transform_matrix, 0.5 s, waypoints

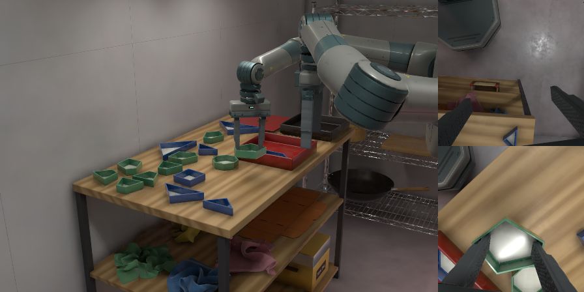R 673 11 97, 1 1 -100, 88 48 1, 67. L 419 319 267, 0 0 -100, 0 100 0, 128. Base. Camera 234 1479 637, 33 -89 -33, -94 -34 -1
right matrix: -0.476 0.879 0.012 0.673 0.880 0.476 0.009 0.011 0.003 0.015 -1.000 0.097; gripper: 0.067
left matrix: -1.000 0.000 -0.003 0.419 0.000 1.000 -0.001 0.319 0.003 -0.001 -1.000 0.267; gripper: 0.128
base: 0.000 0.000 0.000

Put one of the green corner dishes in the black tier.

right matrix: -0.067 0.998 0.004 0.627 0.998 0.067 0.005 -0.121 0.005 0.004 -1.000 0.098; gripper: 0.075
left matrix: -1.000 0.000 -0.001 0.419 0.000 1.000 0.001 0.320 0.001 0.001 -1.000 0.267
